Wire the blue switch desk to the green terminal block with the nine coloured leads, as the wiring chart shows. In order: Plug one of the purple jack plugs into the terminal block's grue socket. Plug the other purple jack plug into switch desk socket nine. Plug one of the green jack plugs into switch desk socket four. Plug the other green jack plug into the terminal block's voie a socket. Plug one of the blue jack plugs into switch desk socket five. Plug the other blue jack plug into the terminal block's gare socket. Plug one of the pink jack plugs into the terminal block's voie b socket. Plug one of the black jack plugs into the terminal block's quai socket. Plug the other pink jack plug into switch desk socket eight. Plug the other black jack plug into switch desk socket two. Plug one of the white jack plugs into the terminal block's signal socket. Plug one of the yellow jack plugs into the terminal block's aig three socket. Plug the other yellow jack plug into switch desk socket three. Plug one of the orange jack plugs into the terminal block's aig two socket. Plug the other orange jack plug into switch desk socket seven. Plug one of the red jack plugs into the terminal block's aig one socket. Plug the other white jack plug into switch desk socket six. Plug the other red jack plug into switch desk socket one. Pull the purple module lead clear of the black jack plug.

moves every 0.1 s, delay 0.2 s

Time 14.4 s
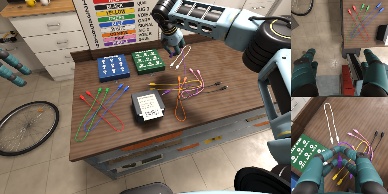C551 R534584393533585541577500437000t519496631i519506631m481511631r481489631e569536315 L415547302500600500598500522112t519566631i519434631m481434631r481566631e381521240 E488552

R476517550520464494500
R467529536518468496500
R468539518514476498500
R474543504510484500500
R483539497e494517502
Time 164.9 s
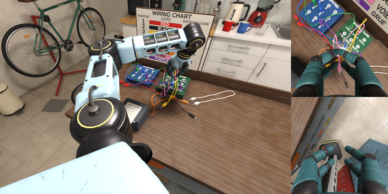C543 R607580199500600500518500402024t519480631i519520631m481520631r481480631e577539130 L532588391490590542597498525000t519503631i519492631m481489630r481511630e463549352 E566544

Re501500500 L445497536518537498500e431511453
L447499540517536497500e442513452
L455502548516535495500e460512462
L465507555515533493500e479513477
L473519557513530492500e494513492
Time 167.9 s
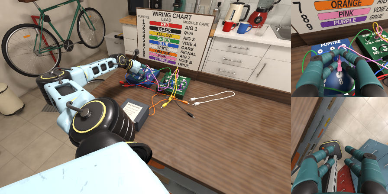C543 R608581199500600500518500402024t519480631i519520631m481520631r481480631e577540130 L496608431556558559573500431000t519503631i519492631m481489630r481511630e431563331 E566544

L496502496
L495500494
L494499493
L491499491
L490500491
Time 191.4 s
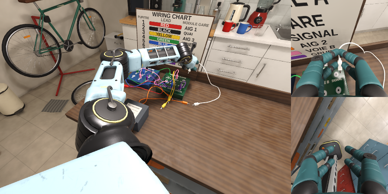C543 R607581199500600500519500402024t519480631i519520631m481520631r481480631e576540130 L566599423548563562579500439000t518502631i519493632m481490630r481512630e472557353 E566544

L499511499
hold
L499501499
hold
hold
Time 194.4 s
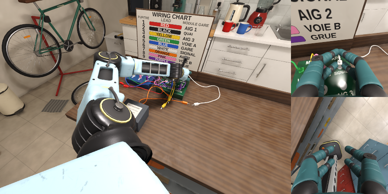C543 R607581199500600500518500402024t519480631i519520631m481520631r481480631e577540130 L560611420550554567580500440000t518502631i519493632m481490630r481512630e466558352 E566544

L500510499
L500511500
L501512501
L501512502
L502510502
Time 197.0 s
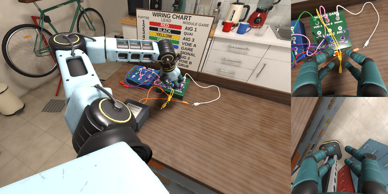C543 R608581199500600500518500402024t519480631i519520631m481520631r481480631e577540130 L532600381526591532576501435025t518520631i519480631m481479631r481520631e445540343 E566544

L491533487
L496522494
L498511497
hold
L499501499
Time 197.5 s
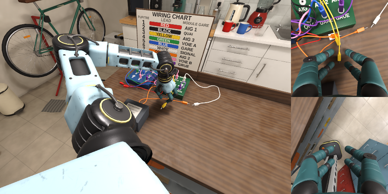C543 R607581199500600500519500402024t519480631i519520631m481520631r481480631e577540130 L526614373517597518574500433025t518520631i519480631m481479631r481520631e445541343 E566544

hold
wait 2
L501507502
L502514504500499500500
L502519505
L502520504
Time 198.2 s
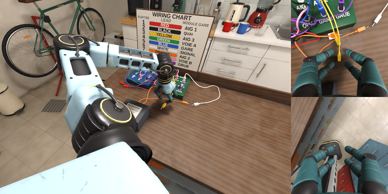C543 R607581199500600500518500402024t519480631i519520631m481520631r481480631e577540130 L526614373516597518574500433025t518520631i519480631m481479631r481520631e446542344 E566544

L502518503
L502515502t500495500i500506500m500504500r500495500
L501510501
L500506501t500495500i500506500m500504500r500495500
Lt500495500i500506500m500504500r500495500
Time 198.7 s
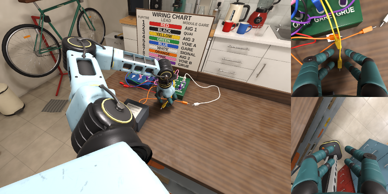C543 R607581199500600500518500402024t519480631i519520631m481520631r481480631e577540130 L528623375516597518575500434022t518519631i519481631m481480631r481519631e449544346 E566544

Lt500495500i500506500m500504500r500495500
L500500499t500495500i500506500m500504500r500495500
Lt500495500i500506500m500504500r500495500
Lt500495500i500506500m500499500r500499500
Lt500495500i500506500m500499500
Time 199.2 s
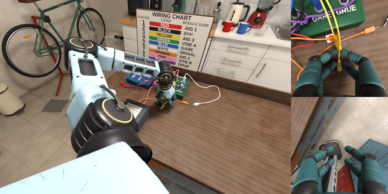C543 R607581199500600500518500402024t519480631i519520631m481520631r481480631e577540130 L528625376516597518575500434005t518511631i519490631m481486631r481512631e449545346 E566544

Lt500494499i500507499r500500499
Lt500493499i500508498
Lt500493497i500511495m500508497r500491497
Lt500486493i500521489m500518493r500481492
Lt500484491i500525486m500521491r500478490
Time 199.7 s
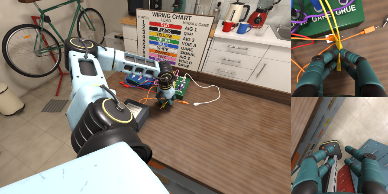C543 R607581199500600500518500402024t519480631i519520631m481520631r481480631e577540130 L528625376516597518575500434000t518508633i519492633m481485631r481512631e450545346 E566544

L499497500r500480490
L500486500t500482490i500527484m500524488r500477488
L501472500t500483491i500525486m500522490r500479489
L504452500503500497500t500485493i500522488m500518492r500482491
L509437501506501494500t500484492i500523487m500520491r500480490
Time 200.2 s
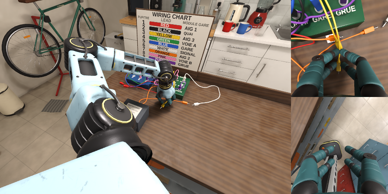C543 R607581199500600500518500402024t519480631i519520631m481520631r481480631e577540130 L528623376516597518575500434000t518507632i519494632m481487631r481509631e449545346 E566544

L519429503510501491500t500482490i500527484m500524488r500477487
L530430506512501489500t500480489i500530481m500527486r500474485
L545442512515501487500t500477487i500533478m500530483r500470482
L556457518516501485500t500476485i500535475m500533480r500468479
L561475530517501484500t500474483i500538471m500535477r500465475
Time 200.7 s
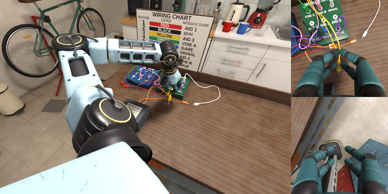C543 R607581199500600500518500402024t519480631i519520631m481520631r481480631e577540130 L532602377523594526574500433000t518507632i519494632m481487631r481509631e446541344 E566544

L558489541517501483500
L550499553517501483500r500465476
L539506560517501484500
L520518560515501486500
L503530555513501488500
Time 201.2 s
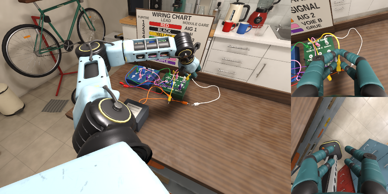C543 R607582199500600500519500402024t519480631i519520631m481520631r481480631e576540130 L558588391544577546573499432000t518505631i519495632m481487631r481509631e458550350 E566544

L490539539510501492500
L485543523507500495500t501476485
L488538510
L492530504
L497519500t500480489i500531479m500529484r500472483
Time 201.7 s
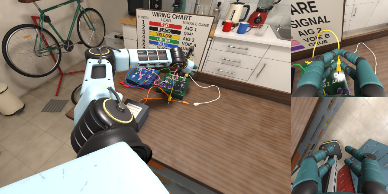C543 R607581199500600500519500402024t519480631i519520631m481520631r481480631e577540130 L561600412554562557572500431000t518505631i519495632m481487631r481509631e461554351 E566544

L498510500t500486493i500523487m500520490r500480490
L499504499t500488494i500520489m500518492r500483491
L499501499
Lr500482491
hold
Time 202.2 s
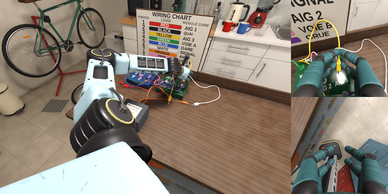C543 R607581199500600500518500402024t519480631i519520631m481520631r481480631e577540130 L559608413555560558573500431000t518505631i519495632m481487631r481509631e461555351 E566544

hold
L499500497502500498500
L499500496503500496500
L499501495503500496500
L499502496
L499503496
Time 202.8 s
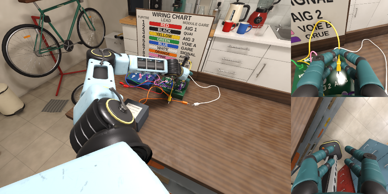C543 R607581199500600500518500402024t519480631i519520631m481520631r481480631e577540130 L559609413556558559573500431000t518505631i519495632m481487631r481509631e461555351 E566544

L498504497
L497503497
L496502496
L495500495
L493499493t500486493i500522487m500520491r500480490
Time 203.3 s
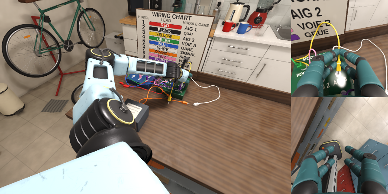C543 R607581199500600500518500402024t519480631i519520631m481520631r481480631e577540130 L559610412557556560573500431000t518505631i519495632m481487631r481509631e460555351 E566544

L491499492t500484491i500526484m500524488r500477487
L490500491t500482490i500529482m500527486r500473485
L491502490t500480488i500532478m500530483r500470482
L493504491t500478487i500534475m500533480r500468479
L496505494t500476484i500537471m500535476r500466475
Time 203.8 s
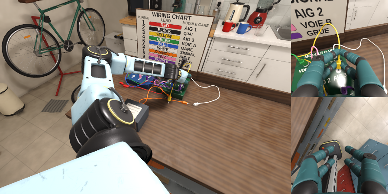C543 R607582199500600500519500402024t519480631i519520631m481520631r481480631e577540130 L557609410557556560573500431000t518505631i519495632m481487631r481509631e458552350 E566544

L498505498m500533478r500469477
hold
L499504500m500533478
hold
hold
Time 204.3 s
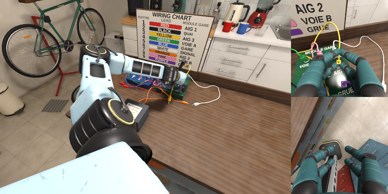C543 R607582199500600500518500402024t519480631i519520631m481520631r481480631e577540130 L555610408557556560573500431000t518505631i519495632m481489630r481506630e457551350 E566544

L499502499
Lr500467476
L499504499m500534477
L499507500
L499509500
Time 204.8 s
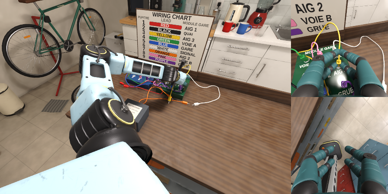C543 R607582199500600500518500402024t519480631i519520631m481520631r481480631e577540130 L555611408557556560573500431000t518505631i519495632m481488631r481508630e457551350 E566544

L500510501
L501511502
L501512502
L502512503
L502511503
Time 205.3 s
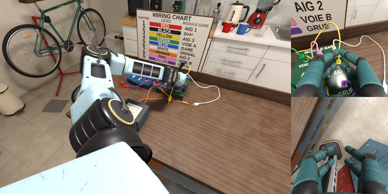C543 R608582199500600500518500402024t519480631i519520631m481520631r481480631e577540131 L555612409557556560573500431000t518505631i519495632m481487631r481508631e458552351 E566544

hold
hold
hold
L501506501t501476485i500536472m500535477
L499501499t501485491i500526482m500527485r500475485
L499500499t500502498i500504495m500509496r500495496
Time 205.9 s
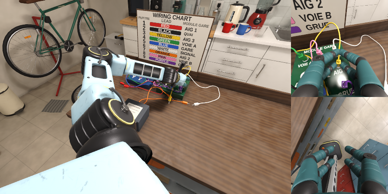C543 R608582199500600500519500402024t519480631i519520631m481520631r481480631e578540132 L556613409557556560573500431000t518505631i519495632m481487631r481508630e459553352 E566544

L499499499t500514500i500487499m500495500r500510500
L495494494t500515501i500484500m500493500r500512501
L488487487t500513501i500484500m500492500r500512501
L478477477500499501500t500505500i500492500m500494500r500507500e476477490
L471470468498496502500t501500500i500498500m500496500r500502500
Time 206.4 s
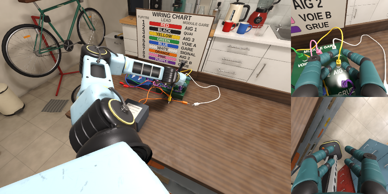C543 R608581199500600500518500402024t519480631i519520631m481520631r481480631e577540130 L555612407557556560573500431014t518516631i519487631m481483631r481515630e457551350 E566544

L467468461493489505500t500499500m500499500
L465474456488482508500t500499500m500501500r500499500
L466486454484477511500m500502500
L467500455482476511500
L473517464484478510500
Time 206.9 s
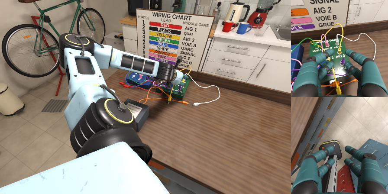C543 R607581199500600500518500402024t519480631i519520631m481520631r481480631e577540130 L545602397551560562578499437025t519521631i519479631m481477631r481522631e447541344 E566544

L480528475487483507500
L488531485492489505500
L494527492
L497519496498498501500
hold
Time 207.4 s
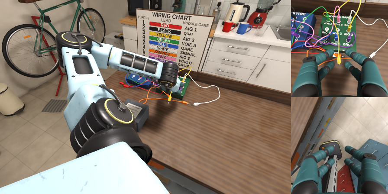C543 R608582199500600500518500402024t519480631i519520631m481520631r481480631e577540130 L533608381522579558593499464025t518520631i519480631m481479631r481521631e448541345 E566544

L499504499
hold
hold
hold
L501506503501499500500
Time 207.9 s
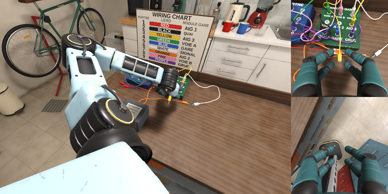C543 R607581199500600500518500402024t519480631i519520631m481520631r481480631e577540130 L532613380521580557594500466025t518520631i519480631m481479631r481521631e449542346 E566544

L503512507501498500500
L504516510502497499500
L504516511
L503514510
L502511508t500496500i500504500m500505500r500495500
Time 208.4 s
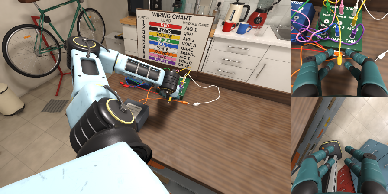C543 R607582199500600500518500402024t519480631i519520631m481520631r481480631e577540130 L533617383520579558595500468025t518520631i519480631m481479631r481521631e451544347 E566544

L501508506
Lt500496500i500504500m500505500
L500502502500500500500t500496500i500504500m500505500r500495500
Lt500496500i500504500m500505500
Lt500496500i500504500m500505500r500495500
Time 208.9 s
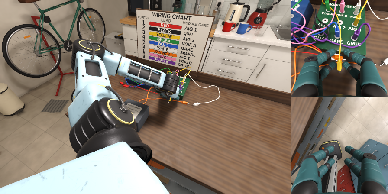C543 R607582199500600500518500402024t519480631i519520631m481520631r481480631e577540130 L534621386520579559595500469017t519516631i519483631m481484631r481516631e453547348 E566544

Lt500496500i500504500m500505500r500495500
Lt500496500i500504500m500499500r500501500
Lt500496500i500504500r500501499
Lt499495500i500504500m500500499
Lt499495500i500504500
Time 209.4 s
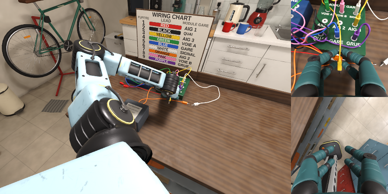C543 R607582199500600500518500402024t519480631i519520631m481520631r481480631e577540130 L534621386520578559595500469007t519512631i519489631m481487632r481514632e453547349 E566544

Lt499495500i500504500
Lt499498500i500501500m500501500
L498502500t499493496i500510495m500512495r500489496
L498500500t499485491i500523486m500525487r500476488
L498490500t500477485i500533476m500535477r500465478
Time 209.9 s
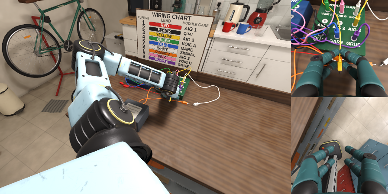C543 R607582199500600500519500402024t519480631i519520631m481520631r481480631e577540130 L534621386520578559595500469000t519508632i519493631m481487631r481514631e453547349 E566544

L497475501
L494455503501501500500t500479487
L488441506503503499500
L479434513504505499500e469471478
L470436520505507498500
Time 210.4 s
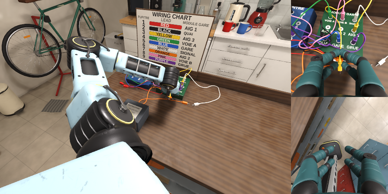C543 R607581199500600500518500402024t519480631i519520631m481520631r481480631e577540130 L533612387520578559595500468000t519505629i519496630m481490630r481512630e451544347 E566544

L459447531506508498500t500485492i500524484m500526485r500473485
L453460540506508497500t500491495i500516490m500518491r500481491
L458476553507509497500t500498499i500506497m500509497r500491497
L470488563507509496500t500502500i500500499m500503499r500496499
L489498570508509496500i500499499r500496499
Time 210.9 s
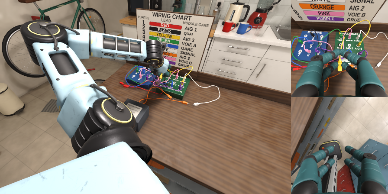C543 R607581199500600500518500402024t519480631i519520631m481520631r481480631e577540130 L521590397527574562591500459000t519506629i519495630m481490630r481512630e437531335 E566544

L505502574508509496500
L517506574508509496500
L520510572507508496500t500491496i500514493m500517492r500482492
L511520564506507497500t500483491i500526484m500529483r500470483
L500530554505505497500t500482489i500527481m500532480r500468480
